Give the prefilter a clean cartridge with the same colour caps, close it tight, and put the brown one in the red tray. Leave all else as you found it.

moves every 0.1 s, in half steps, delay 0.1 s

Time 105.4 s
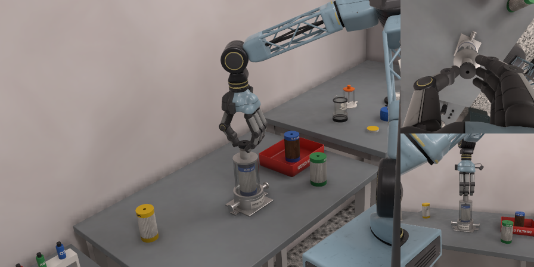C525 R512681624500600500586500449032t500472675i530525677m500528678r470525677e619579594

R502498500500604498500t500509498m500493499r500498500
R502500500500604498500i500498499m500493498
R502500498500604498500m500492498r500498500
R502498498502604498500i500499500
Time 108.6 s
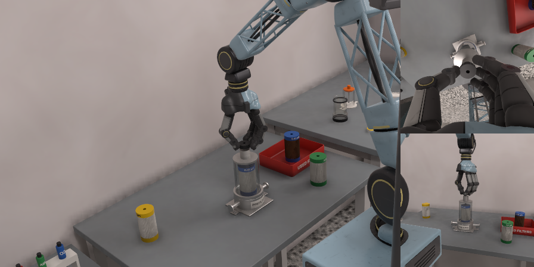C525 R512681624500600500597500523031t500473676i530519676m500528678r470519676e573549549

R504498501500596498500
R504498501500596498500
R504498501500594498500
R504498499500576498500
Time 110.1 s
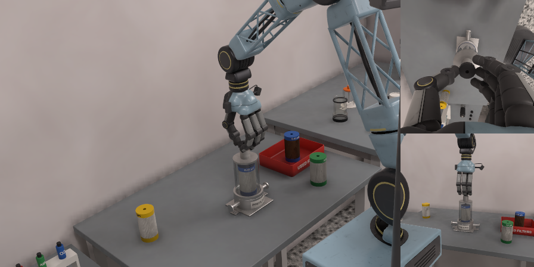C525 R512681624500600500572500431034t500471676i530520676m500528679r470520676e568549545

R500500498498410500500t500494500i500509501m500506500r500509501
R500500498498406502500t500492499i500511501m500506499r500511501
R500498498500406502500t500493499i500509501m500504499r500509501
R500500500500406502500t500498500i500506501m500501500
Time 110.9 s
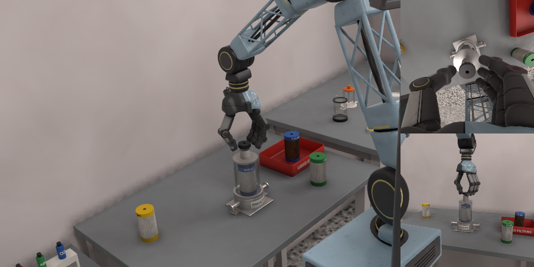C525 R512681624500600500590500544047t500463676i530533678m500534678r470533678e574550550

R500500500500406502500
R502498500500406502500
R502500500498406502500
R498500500498406502500
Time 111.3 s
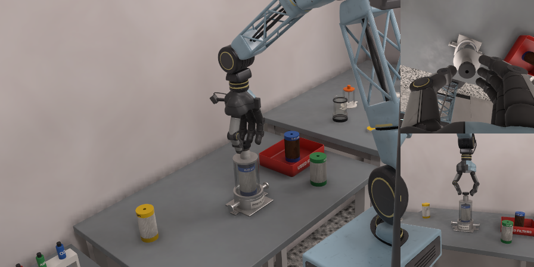C525 R512681624500600500545500590047t500463676i530533678m500534678r470534678e578550553

R500500500498406502500
R500500500500404502500
R500500500500402500500e523506519
R500500500500402500500
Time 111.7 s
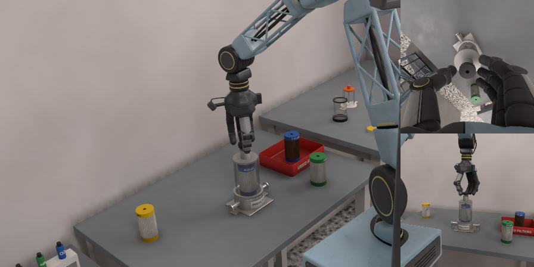C525 R512681624500600500480500598047t500463676i530533678m500534678r470534678e582551556

R502500500500402502500
R502500500498402502500
R500500500498402502500
R500500502500402500500e527510526
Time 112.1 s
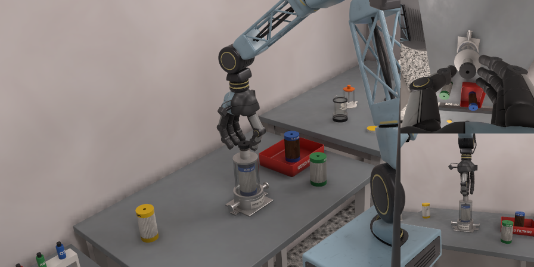C525 R512681624500600500422500563047t500463676i530533678m500534678r470534678e586552559

R500500498500402500500
R500500498500402500500
R500502500498400502500
R500500500498398502500
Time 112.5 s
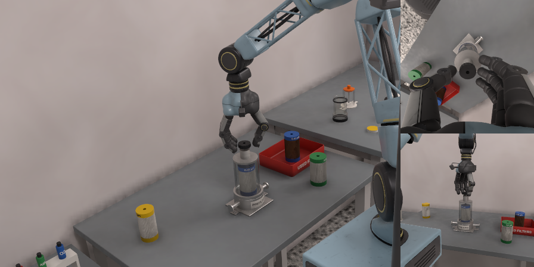C525 R512681624500600500400500500047t500463676i530533678m500534678r470534678e592554564

R500500500498398502500e538520534
R500500502500398502500
R500500502500398502500
R500500500500398500500e539528539
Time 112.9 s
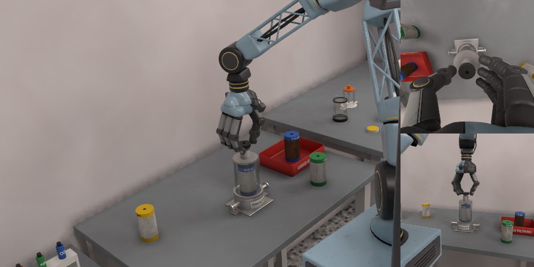C525 R512681624500600500425500434047t500463676i530533678m500534678r470534678e599558571

R500500500500396500500
R500500500500396500500
R500500500498396502500
R498500498498396502500
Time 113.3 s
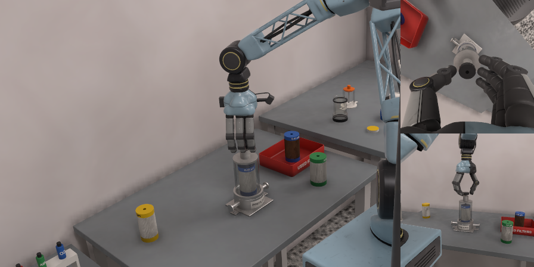C525 R512681624500600500487500401047t500463676i530533678m500534678r470534678e607564578

R500502500500396502500e541546549
R500500500500398500500
R500500500500398500500
R498500500500398500500
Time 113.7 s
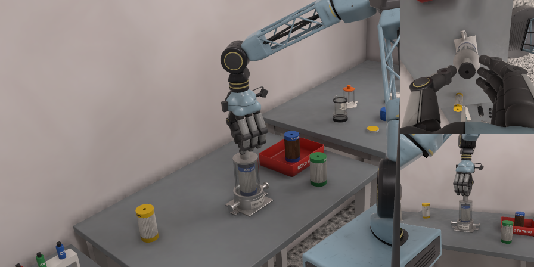C525 R512681624500600500556500417047t500463676i530533678m500534678r470534678e614572588

R500502500500406502500e530552543
R500502500500442500500
R500502500500478500500
hold
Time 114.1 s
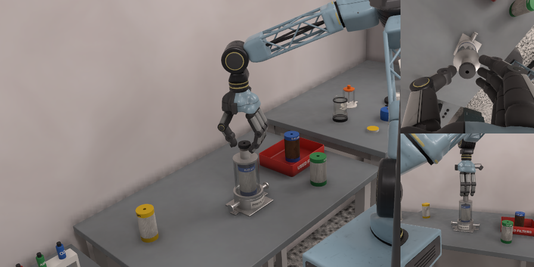C525 R512681624500600500593500464047t500463676i530533678m500534678r470534678e620581596

hold
hold
Rt500504500i500497500m500496500r500496500
Rt500507500i500494500m500493500r500493500
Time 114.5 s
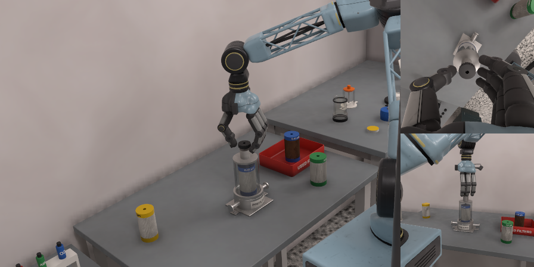C525 R512681624500600500594500465047t500463676i530533678m500534678r470534678e620581596

R500500500500502500500t500510500i500490500m500490500r500490500
Rt500501500i500500501m500499500r500499500
Rt500503499i500501500m500499499r500500499
R500500500500502500500t500506498i500500499m500497499r500499499
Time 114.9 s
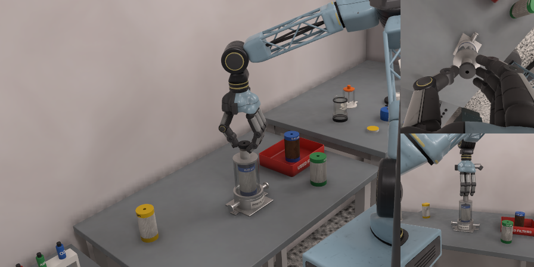C525 R512681624500600500593500464037t500469676i530527678m500529678r470527678e620581595

R500500500500510500500t500509497i500497499m500495499r500497499
R500498500500522500500m500495499
R500498500500552500500t500508498i500496500m500493499r500497500
R502498498500582500500r500497500
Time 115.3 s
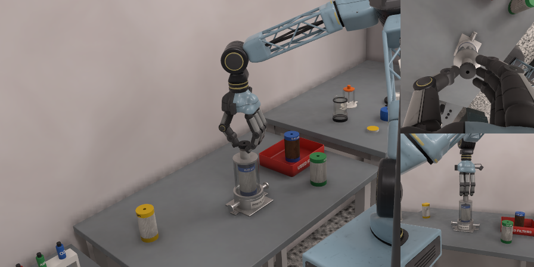C525 R512681624500600500589500455034t500471675i530526677m500529678r470525677e619580595

R502498498500600498500t500508498e470452457
R502498498500604498500t500509498m500492499r500498500
R500498500500604500500m500493498
R500498498502604500500i500499500
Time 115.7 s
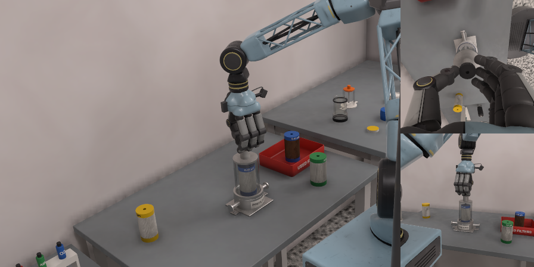C525 R512681624500600500541500409034t500471675i530523677m500528679r470522677e613572587

R502498498502604498500m500492498
R502498498500604498500e462462457
R500498498500604500500
R500498498500604500500
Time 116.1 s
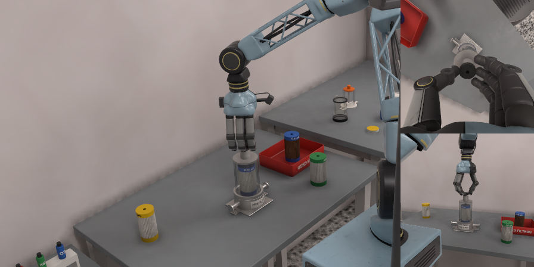C525 R512681624500600500471500404034t500471676i530523677m500528678r470522677e605563578

R500498498500604498500t500510498i500499500m500491498r500498500
R500498498500602498500
R500498498502602498500e466478465
R498498498502602498500t500509497
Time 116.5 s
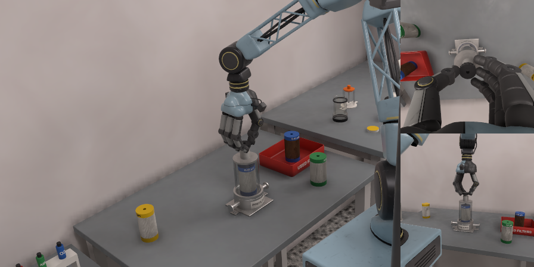C525 R512681624500600500415500447033t500472676i530522677m500529679r470520677e598557570

R498500498500602498500
R498498498500600500500
R498498498500598498500
R498498498502598498500
